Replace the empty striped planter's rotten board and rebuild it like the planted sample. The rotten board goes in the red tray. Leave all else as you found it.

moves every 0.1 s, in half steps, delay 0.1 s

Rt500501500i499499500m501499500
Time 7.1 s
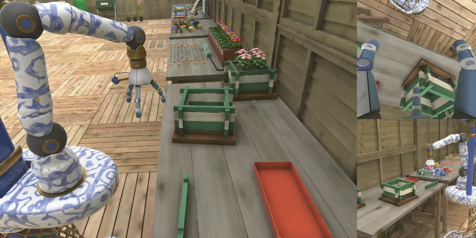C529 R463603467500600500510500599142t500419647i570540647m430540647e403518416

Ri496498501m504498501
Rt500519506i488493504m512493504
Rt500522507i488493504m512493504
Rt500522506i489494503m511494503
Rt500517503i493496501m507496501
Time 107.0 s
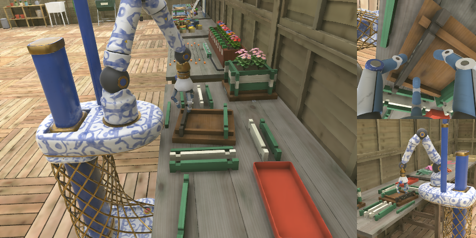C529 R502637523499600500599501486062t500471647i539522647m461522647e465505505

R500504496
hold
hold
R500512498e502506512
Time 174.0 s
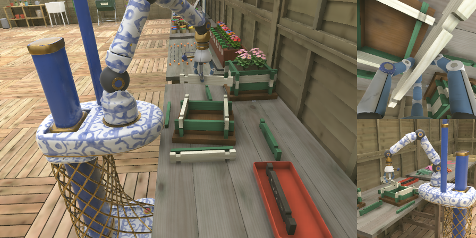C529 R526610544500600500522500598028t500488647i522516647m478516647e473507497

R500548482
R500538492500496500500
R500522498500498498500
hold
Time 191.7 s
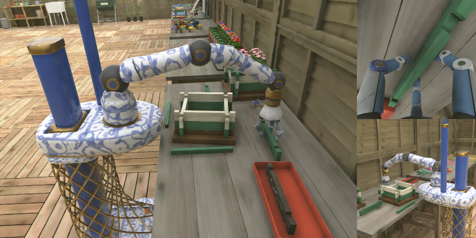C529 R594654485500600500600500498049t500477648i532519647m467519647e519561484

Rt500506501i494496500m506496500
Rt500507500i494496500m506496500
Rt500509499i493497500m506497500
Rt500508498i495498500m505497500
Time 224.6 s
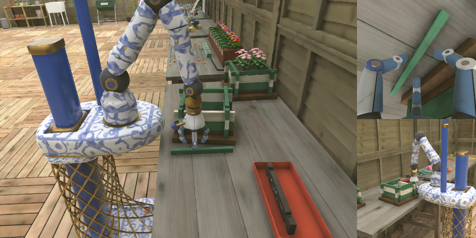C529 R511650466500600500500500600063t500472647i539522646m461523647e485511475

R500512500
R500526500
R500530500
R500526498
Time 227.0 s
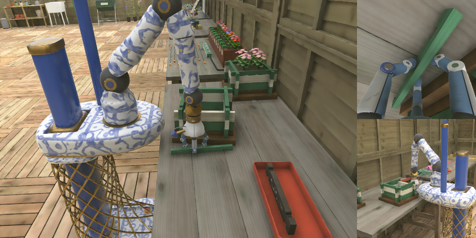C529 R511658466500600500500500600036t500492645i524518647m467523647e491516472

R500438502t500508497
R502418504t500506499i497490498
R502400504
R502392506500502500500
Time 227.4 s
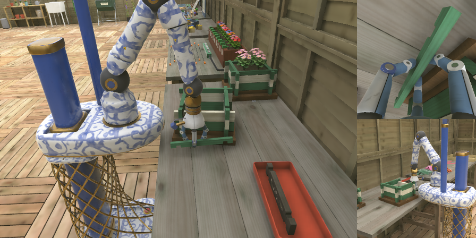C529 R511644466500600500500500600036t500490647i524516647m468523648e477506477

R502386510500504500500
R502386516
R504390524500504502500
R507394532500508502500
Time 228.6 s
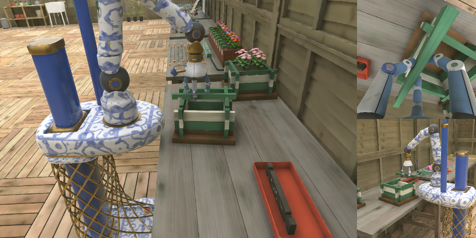C529 R515609491499600501519499598036t500490648i524516647m468522648e451497481

R500522508502502498500
hold
R500500500500502500500
hold
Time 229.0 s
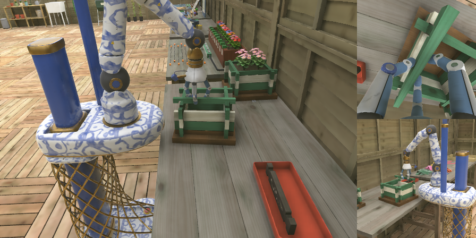C529 R515612492500600501520499598036t500490648i524516647m468522648e453498482

hold
R500506498498500498500
R498514496498502498500
R500520496498502498500
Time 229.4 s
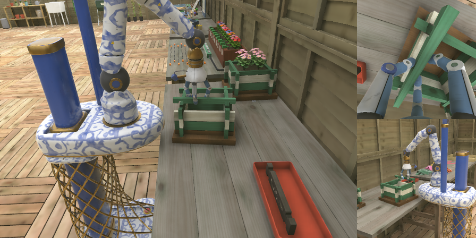C529 R515613492500600500521500598036t500490648i524516647m468522648e454498482

R500520498
R500520500
R498518500
R500516498
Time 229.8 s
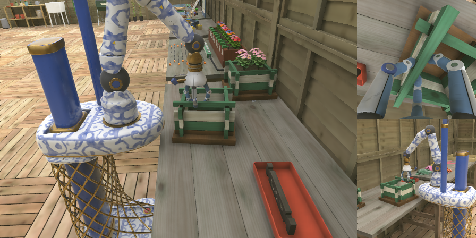C529 R515617492501600500522500598036t500490648i524516647m468522648e457499483

R500516500
R500516500
R500514500
R500510500
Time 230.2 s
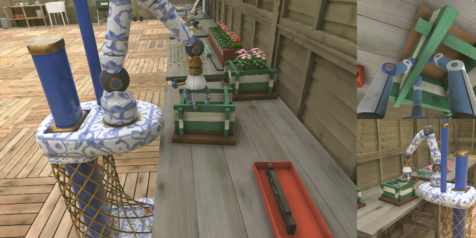C529 R515621492501600500522500598036t500490648i524516647m468522648e459499484

R500504500
hold
hold
Rt500495499i507504500m493504500
Rm492505500
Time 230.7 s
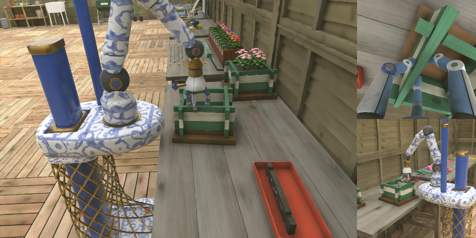C529 R515622492501600500522500598037t500489648i524516647m467522648e460500484

Rt500495499m492505500
Rt500495499i507504500m495502500
Rt500495499i507503500m499498500
Rt500494499i507503500m501497499
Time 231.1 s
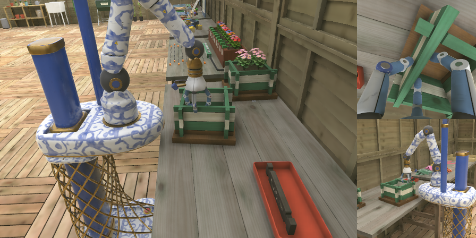C529 R515622492501600500522500598052t500483647i532520647m460526648e460500484

Rt500493500i506502499m502497499
Rt500491500
Rt500493501
Ri501500500m500499500
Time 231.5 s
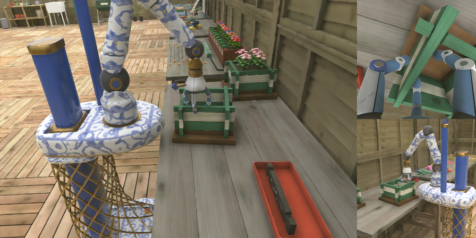C529 R515622492501600500522500598062t500473646i538523646m461524647e460500484

hold
hold
R500484500t500486500i498498500m503497500
R500466500t500481500i502501500m498500500
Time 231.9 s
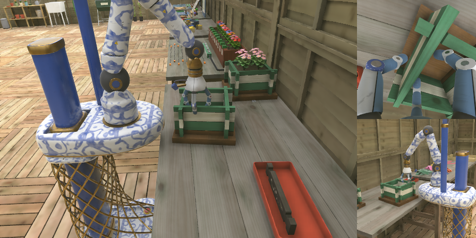C529 R515621492501600500521500598064t500469647i539522647m462523647e459499484

R496454498t500478500i507504500m492503500
R492450494t500480499i513508500m485508499
R484438490t500481500i516509500m484509500
R476426486t500483500i517510500m484510500
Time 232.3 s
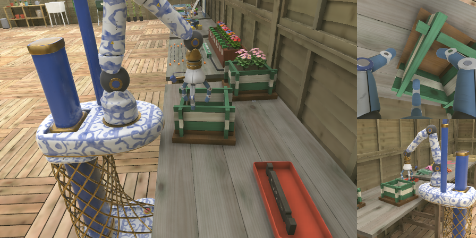C529 R513610491501600500522500598098t500443647i549528647m450529647e449497481

R466414483t500485500i516509500m485509500
R464410481500500502500t500481500i516509500m484509500
R464416481t500488500i512507499m488507499
R468430483t500493500e442504475
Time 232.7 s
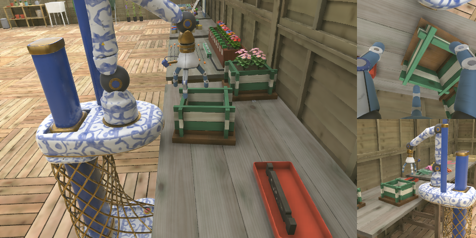C529 R505590486501600500522500598142t500420647i570540647m430540647e432496475

R476450486t500496499m498501500
R482468490t500498499
R490486494
R496496498500500502500
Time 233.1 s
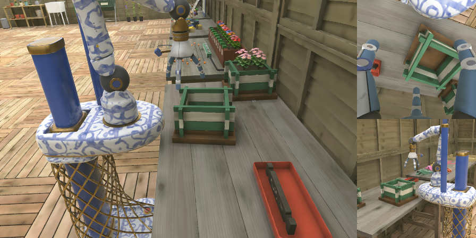C529 R501584485501600500521500598142t500418646i571541646m429541647e425497472

hold
hold
hold
hold
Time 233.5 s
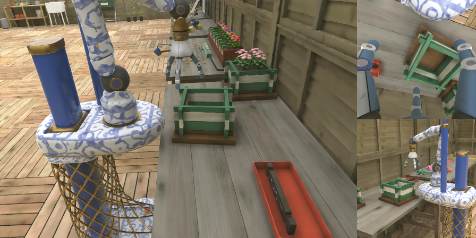C529 R501584485500600500522500598142t500418646i571541646m429541647e425497472

hold
hold
hold
hold
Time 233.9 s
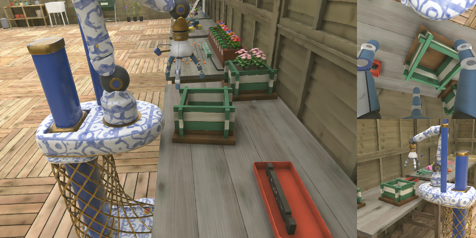C529 R501584485500600500522500598142t500418646i571541646m429541647e425497472

hold
hold
hold
hold
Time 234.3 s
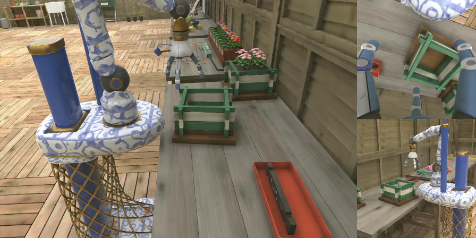C529 R501584485500600500522500598142t500418646i571541646m429541647e425497472

done
